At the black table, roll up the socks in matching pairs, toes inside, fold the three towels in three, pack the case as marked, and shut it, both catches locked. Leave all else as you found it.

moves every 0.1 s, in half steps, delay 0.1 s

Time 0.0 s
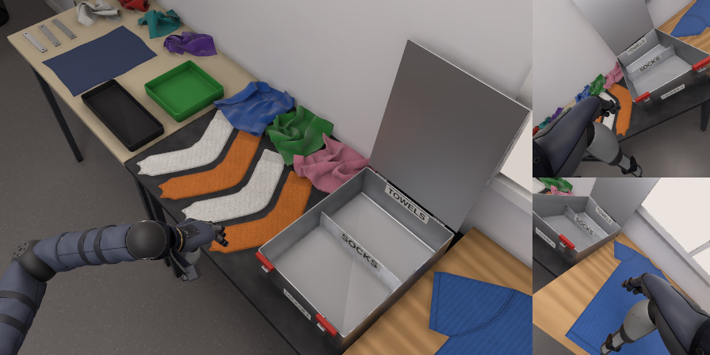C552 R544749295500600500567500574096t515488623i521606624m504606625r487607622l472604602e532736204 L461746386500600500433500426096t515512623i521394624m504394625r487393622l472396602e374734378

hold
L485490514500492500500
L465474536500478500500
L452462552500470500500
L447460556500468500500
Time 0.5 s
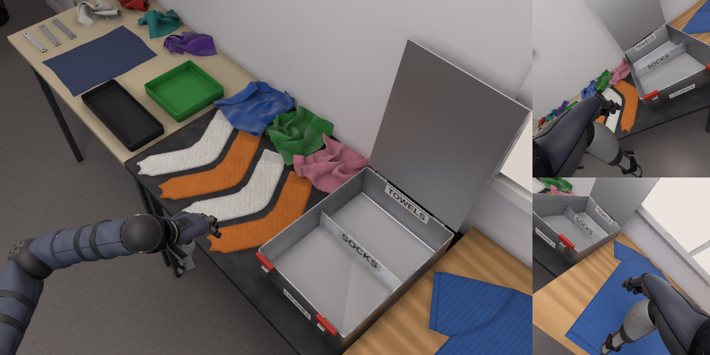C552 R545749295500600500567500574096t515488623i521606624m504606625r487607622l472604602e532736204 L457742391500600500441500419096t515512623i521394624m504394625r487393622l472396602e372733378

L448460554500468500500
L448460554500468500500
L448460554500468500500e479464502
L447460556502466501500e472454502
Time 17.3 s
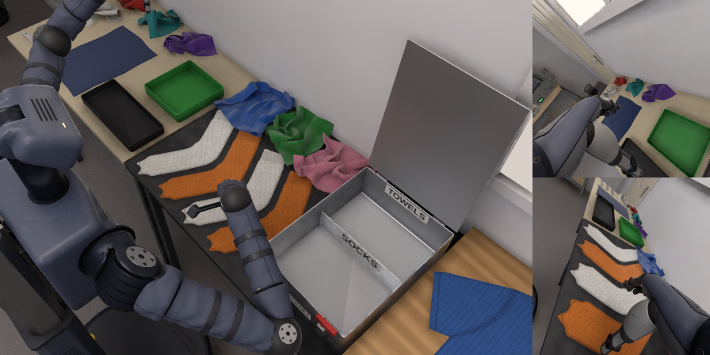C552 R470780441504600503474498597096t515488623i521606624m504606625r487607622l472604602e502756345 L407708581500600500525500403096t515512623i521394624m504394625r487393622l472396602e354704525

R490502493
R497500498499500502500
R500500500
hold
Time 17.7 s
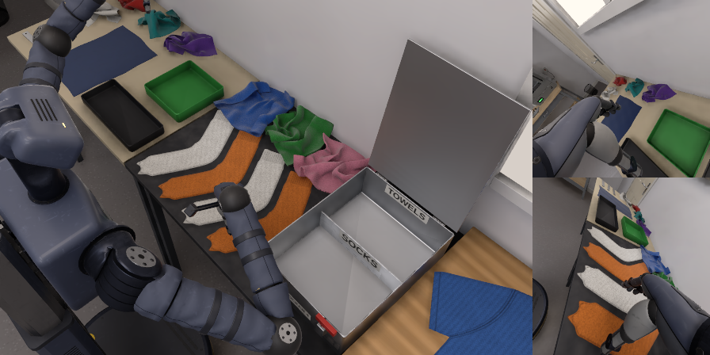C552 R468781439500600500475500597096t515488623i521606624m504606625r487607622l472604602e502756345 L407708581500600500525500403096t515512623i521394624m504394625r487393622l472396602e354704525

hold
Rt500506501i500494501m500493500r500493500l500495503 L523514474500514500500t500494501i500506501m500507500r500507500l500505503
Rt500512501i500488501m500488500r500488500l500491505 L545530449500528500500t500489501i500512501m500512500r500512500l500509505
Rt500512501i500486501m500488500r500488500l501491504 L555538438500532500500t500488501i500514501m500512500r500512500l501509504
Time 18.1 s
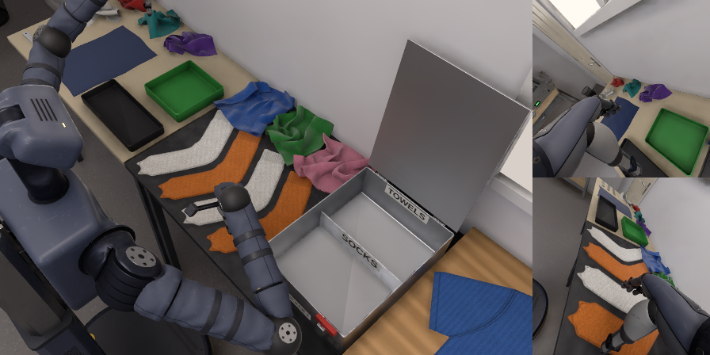C552 R468781439500600500475500597095t515492624i521601625m504602625r488602622l472601604e502756345 L411710578500600500519500402094t515508624i521399625m504398625r488398622l472399604e354705526

Rt500512500i500489500m500488500r500488500l501490504 L555536438500532500500t500496500i500502500m499500500r500506500l501505502
Rt500512500i500489500m500488500r500488500l500492503 L554536440500534500500t500490501i500503500m500502500r500506500l500504502
Rt500512500i500489500m500488500r500488500l500490502 L554536440498534499500t500497500m500504500r500503500
Rt500505500i500498500m500499500r500495500l500494500 L554536440497532500500t500497500r500503500e504514501
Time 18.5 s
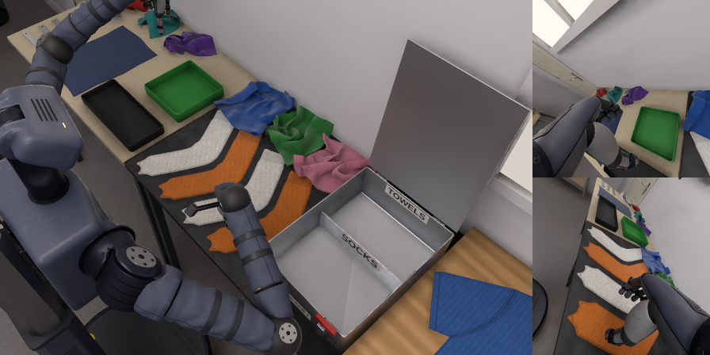C552 R468781439500600500475500597062t515508624i521585626m504586625r488586622l472589609e502756345 L422718565500600501494501400075t515496625i521408626m504405625r488409622l472407608e353712527

Rt501514499i500494500m500497500r500496500l500495500e503496500 L555536438499532502500m500501500
Rt499500500i500499500m500499500 L555536438500532500500t500488500i500506500m500503500
Rt500509499i500492499m500494499 L555536438498534499500t499500500i500501500m500502500
Rt500497500i500500499m500497500 L554538440498534499500t500495500i500503500m500503500
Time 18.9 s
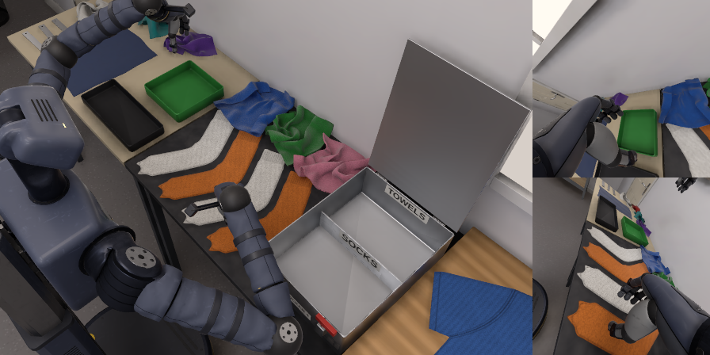C552 R468781439500600500475500597049t515516624i521579626m504582625r488580622l472582610e502755345 L434726552499600500471500404064t515490625i521413626m504410625r488410622l472408608e355715527

Ri500501500 L554536440500532500500t500506500i500498500m500501500
L554536440500532500500
Rt500498500 L555536438500534500500
L555536438498534499500
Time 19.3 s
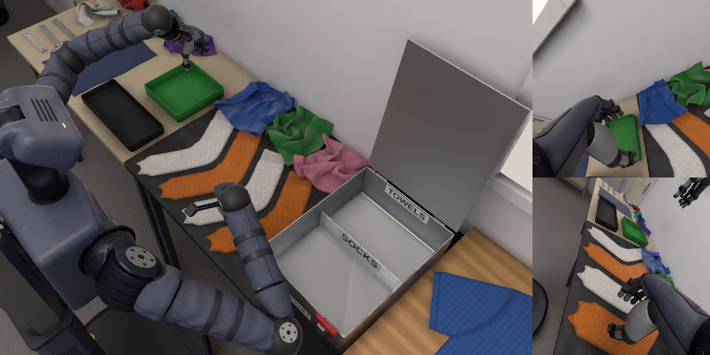C552 R468781439500600500475500597049t515515624i521579625m504579625r488580622l472582610e502755345 L446734539499600500449500414069t515495625i521411626m504411625r488410622l472408608e360719527

L554536440498532499500
L552536439500532500500
L549534444500530500500e525514496
L532522464500520500500
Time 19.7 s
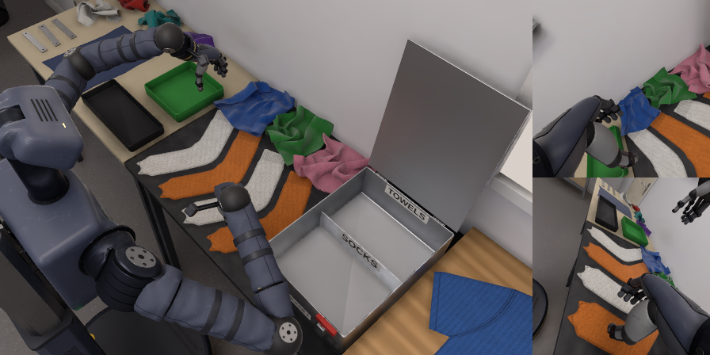C552 R468781439500600500475500597050t515515624i521579625m504579625r488580622l472582610e502755345 L458741526499600500429500429070t515496625i521411626m504411625r488410622l472408608e367724526

hold
hold
hold
hold
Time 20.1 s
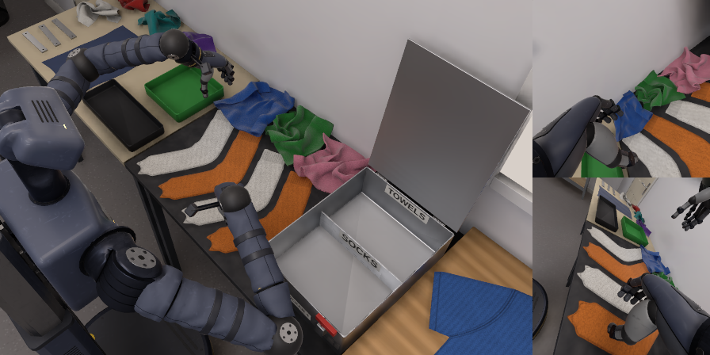C552 R468781439500600500475500597050t515515624i521579625m504579625r488580622l472582610e503756345 L460743523499600500425500434070t515496625i521411626m504411625r488410622l472408608e369725525

hold
L525518478498514499500t500494500i500507500m500505500r500505500l500507501
L550534459498526499500t500491500i500510500
L561542450500532500500t500491500i500504500m500505500r500505500l500506500
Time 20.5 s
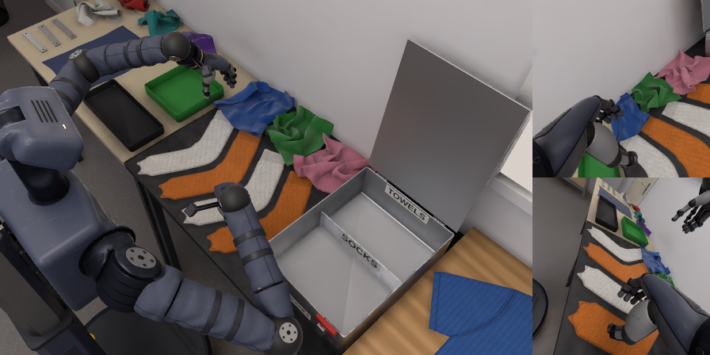C552 R468780439500600500475500597050t515515624i521579625m504579625r488580622l472582610e503756345 L464746520500600500421500439063t515493625i521415626m504414625r488413622l472413609e370725525

L561542450503532500500t500498500i500504500m500505500r500505500l500504500
L560542449501532498500t500498500i500502500m500505500r500505500
L559540451498532499500m500501500
L559542451500532500500t500491498i500505499m500501499
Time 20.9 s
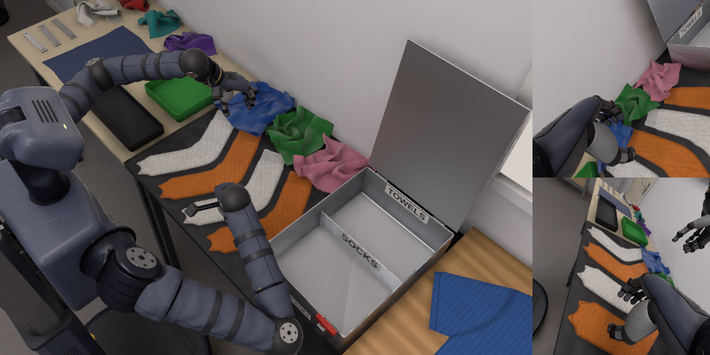C552 R468781439500600500475500597050t515515624i521579625m504579625r488580622l472582610e503756345 L477755510500600500409500459052t515487625i521420626m504420625r488419622l472418609e380730522

L560542452501532498500t500499500i500501500m500501500e545514478
L561542450501532498500i500499500
L559540451498532499500t500504500
L557542450498532499500
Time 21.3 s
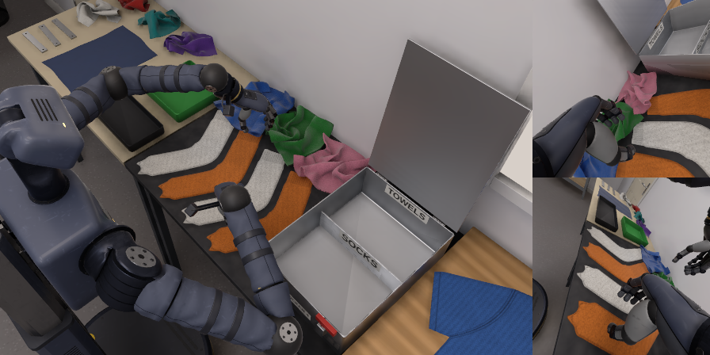C552 R468781439500600500475500597050t515515624i521579625m504579625r488580622l472582610e502755345 L490764500499600501402500482049t515485625i521422625m504421625r488420622l472418609e390734517

L559540451501532498500
L561540450501532498500
L560540452498532499500
L559542451498532499500
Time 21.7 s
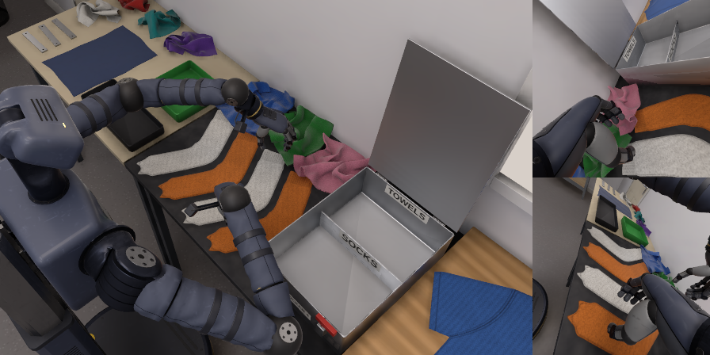C552 R468781439500600500475500597050t515515624i521579625m504579625r488580622l472582610e502755345 L503772489500600500400500506050t515486624i521421625m504421625r488420622l472418609e401738509

L559542451501532498500
L559540451501532498500
L556538454500530500500e556494434
L535524471500518500500e536486459
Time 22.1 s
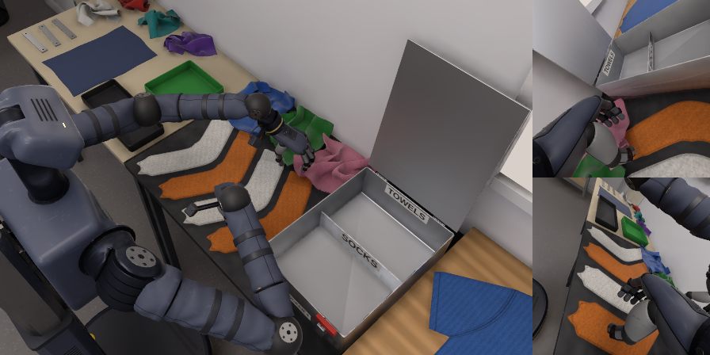C552 R468781439500600500475500597050t515515624i521579625m504579625r488580622l472582610e502755345 L516781479499600500404499529050t515486624i521421625m504421625r488420622l472418609e413740497

L511506491501506498500e511494488
hold
hold
hold
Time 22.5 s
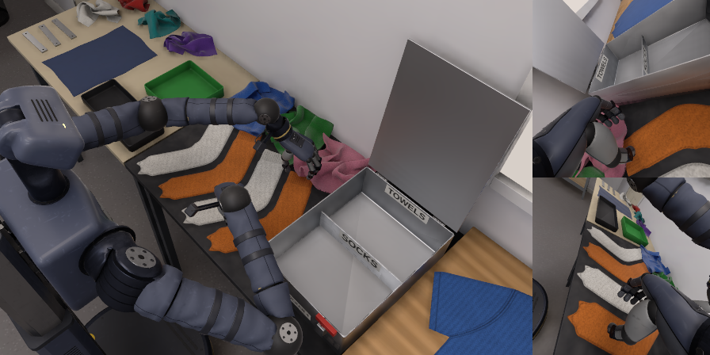C552 R468780439500600500475500597050t515515624i521579625m504579625r488580622l472582610e502755345 L519783477500600500406500535050t515486624i521421625m504421625r488420622l472418609e418739492

hold
R501530498 L502526504e500500500
R501558498 L500550510e500500500
R502572497 L501562513e501504496
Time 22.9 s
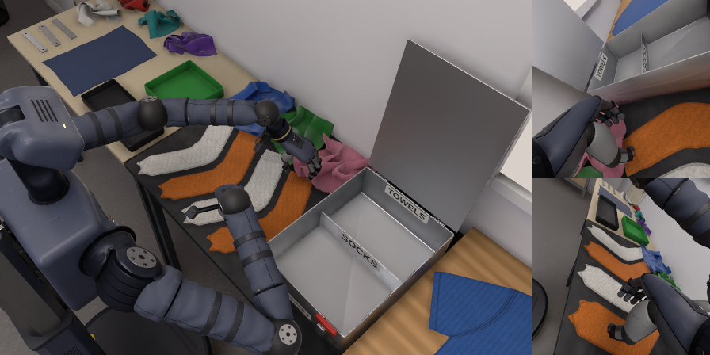C552 R468785439500600500475500597050t515515624i521579625m504579625r488580622l472582610e502756344 L519787477500600500406500534050t515486624i521421625m504421625r488420622l472418609e418739492

R503570495 L502562511e504508491
R502570497 L500564510e505518486
R502568497 L499560509e504524483
R501552498 L500548507
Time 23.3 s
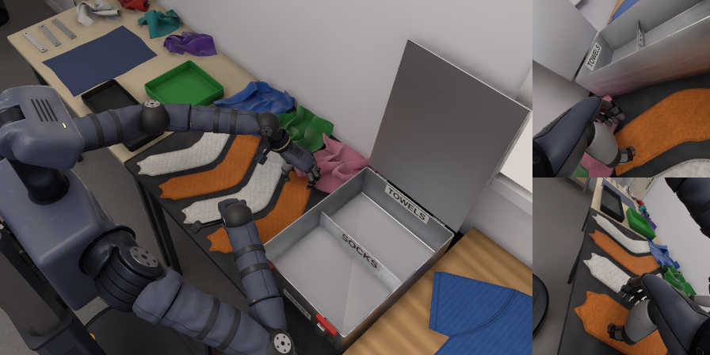C552 R469800438500600500475500597050t515515624i521579625m504579625r488580622l472582610e498761340 L519800479500600500406500534050t515486624i521421625m504421625r488420622l472418609e419741490

R498536499 L500534503
R498530499 L500528500
R498526499 L498526499
R500516500 L500518500
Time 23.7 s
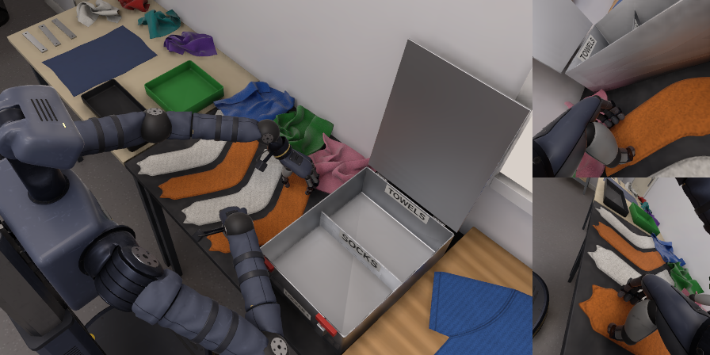C552 R469808438500600500475500597050t515515624i521579625m504579625r488580622l472582610e496764338 L519808480500600500406500534050t515486624i521421625m504421625r488420622l472418609e420745487

hold
R500500500
hold
R500500500
R500504500 L500504500
R500508500 L500508500
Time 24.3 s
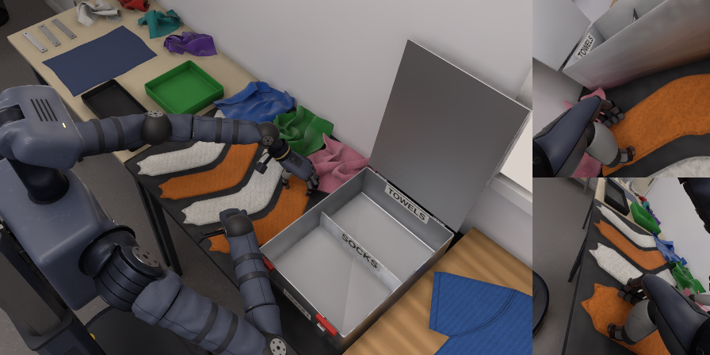C552 R469809438500600500475500597050t515515624i521579625m504579625r488580622l472582610e495764338 L519810480500600500406500534050t515486624i521421625m504421625r488420622l472418609e420746485

R500508500 L498508499m500499500
R500506500
Ri500501500m500501500 L499508502
Li500499500
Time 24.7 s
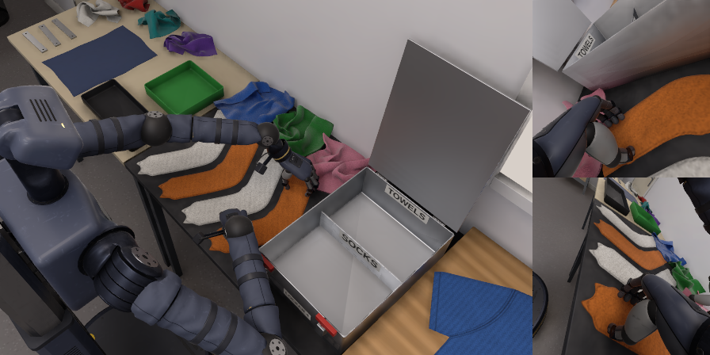C552 R469810438500600501475499597049t515514624i521578625m504579625r488580622l472582610e495764338 L519810480500600500406500534049t515486624i521421625m504421625r488420622l472418609e420746485

hold
Rt500504500i500496500m500496500r500496500l500497500 Lt500496500i500504500m500503500r500504500l500503500
Rt500505500i500495500r500495500 Lt500495500i500505500m500504500r500505500l500504500
Rm500495500r500495500l500497500 Lm500505500r500505500l500504500
Rt500504500i500495500m500495500r500495500l500497500 Lt500496500i500505500m500504500r500505500l500504500
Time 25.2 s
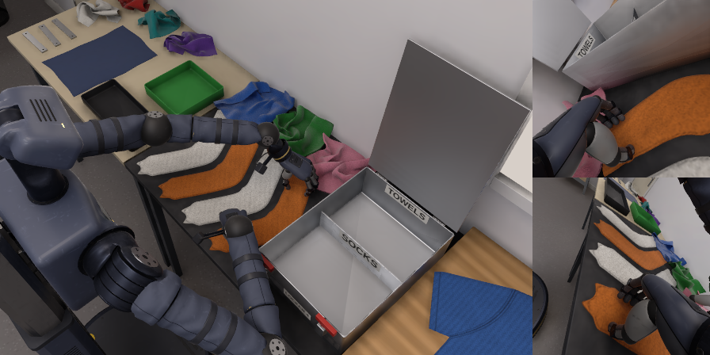C552 R468810438500600501475499597044t515517624i521576625m504576625r488576622l472579610e495765338 L519810480500600500406500534044t515483624i521424625m504424625r488424622l472422609e420746485

Rt500504500i500495500r500495500l500497500 Lt500496500i500505500m500504500r500505500l500504500
Rt500504500i500495500m500496500r500495500l500497500 Li500505500m500504500r500505500l500504500
Rt500504500i500495500m500496500r500495500l500496500 Lt500496500i500505500m500504500r500505500l500505500
Rt500504500i500495500m500496500r500495500 Lt500496500i500505500m500504500r500505500l500505500
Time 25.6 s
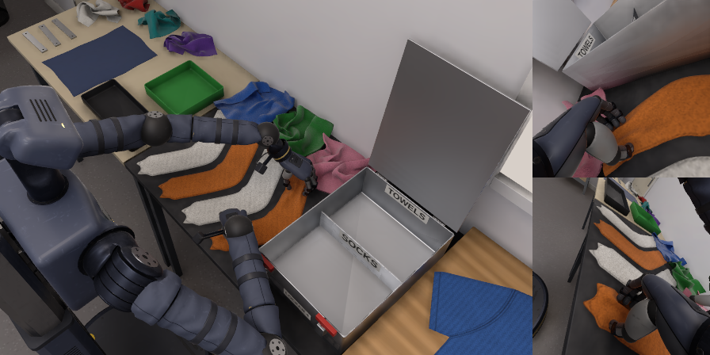C552 R468810438500600501475499597035t515521624i521571625m504570625r488570622l472575610e495765338 L519810480500600500406500534036t515480624i521430625m504429625r488430622l472427609e420746485

Rt500504500i500495500m500496500r500495500l500496500 Lt500496500i500505500m500504500r500505500l500505500
Rt500504500i500495500m500496500r500495500l500496500 Lt500496500i500505500m500504500r500505500l500505500
Rt500504500i500495500m500496500r500495500l500495500 Lt500496500i500505500m500504500r500505500l501506500
Rt500504500i500495500m500496500r500495500l500494500 Lt500495500i500505500m500504500r500505500l501506500
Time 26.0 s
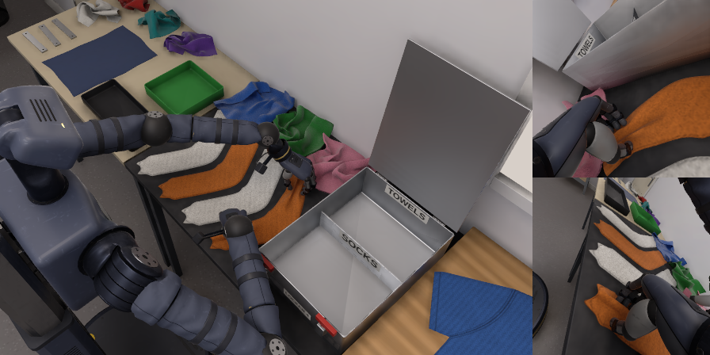C552 R468810438500600501475499597026t515525624i521565625m504565625r488563622l472570610e495765338 L519810480500600500406500534027t515477624i521435625m504434625r488437622l472433609e420746485

Rt500505500i500495500m500496500r500495500l500494500 Lt500495500i500505500m500504500r500505500l500506500
Rt500505500i500495500m500496500r500495500l500494500 Lt500495500i500505500m500504500r500505500l500505500
Rt500505500i500495500m500496500r500494500l501494500 Lt500495500i500505500m500504500r500505500l500506500
Rt500505500i500495500m500496500r500494500l501494500 Lt500494500i500505500m500504500r500505500l500506500
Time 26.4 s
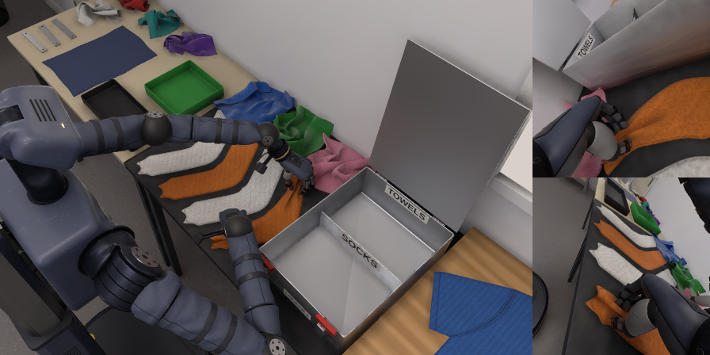C552 R468810438500600501475499597015t515530624i521558625m504560625r488557622l472563610e495765338 L519810480500600500406500534017t515472624i521441625m504440625r488443622l472441609e420746485

Rt500505500i500495500m500496500r500494500l500494500 Lt500494500i500505500m500504501r500505500l500506500
Rt500505500i500495500m500496500r500494500l500494500 Lt500494500i500506500m500504501r500506500l500506500
Rt500506500i500495500m500495500r500495499l500494499 Lt500493500i500506500m500505500r500506500l500505500
Rt500506500i500494499m500495500l500494499 Lt500492500i500506499m500506500
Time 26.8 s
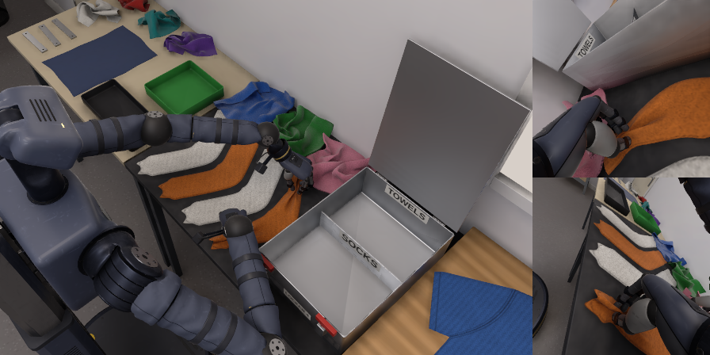C552 R468810438500600501475499597005t515534625i521553626m504555625r487549622l472555610e495765338 L519810480500600500406500534007t515468625i521447626m504445626r488450622l472449610e420746485

Rt500507499i500494498m500495500l500495500 Lt500496499i500505498m500506499
Rt500504499m500495500r500499500 Lm500506500
Ri500498499 Lt501487497i500505499m500502499
Rt502515495i499492497m500497498 Lt503475492i499511496m500504497
